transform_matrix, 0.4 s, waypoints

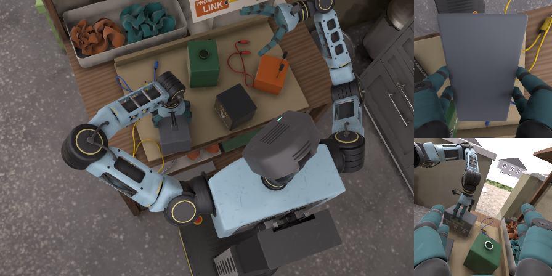R 493 -121 1229, -13 99 -10, 93 16 34, 112, tips 19 -66 131, 19 66 131, -19 66 131, -19 -66 131. L 390 166 1002, -1 -1 -100, 14 99 -1, 93, tips 19 53 131, 19 -56 132, -19 -55 132, -19 54 132. Base. Camera -108 299 2285, 29 -16 -94, -31 -95 7
right matrix: -0.351 0.927 -0.130 0.493 0.053 0.158 0.986 -0.121 0.935 0.340 -0.105 1.229; gripper: 0.112; thumb: 0.019 -0.066 0.131; index: 0.019 0.066 0.131; middle: -0.019 0.066 0.131; ring: -0.019 -0.066 0.131
left matrix: -0.990 0.142 -0.005 0.390 0.142 0.990 -0.009 0.166 0.004 -0.010 -1.000 1.002; gripper: 0.093; thumb: 0.019 0.053 0.131; index: 0.019 -0.056 0.132; middle: -0.019 -0.055 0.132; ring: -0.019 0.054 0.132
base: 0.000 0.000 0.000

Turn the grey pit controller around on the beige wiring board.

right matrix: -0.353 0.927 -0.129 0.493 0.054 0.158 0.986 -0.120 0.934 0.341 -0.106 1.229
left matrix: -0.998 0.064 0.004 0.398 0.064 0.998 -0.006 0.210 -0.004 -0.005 -1.000 1.002; gripper: 0.078; thumb: 0.019 0.014 0.127; index: 0.019 0.005 0.120; middle: -0.019 0.004 0.120; ring: -0.019 -0.004 0.120
base: 0.000 0.001 0.001
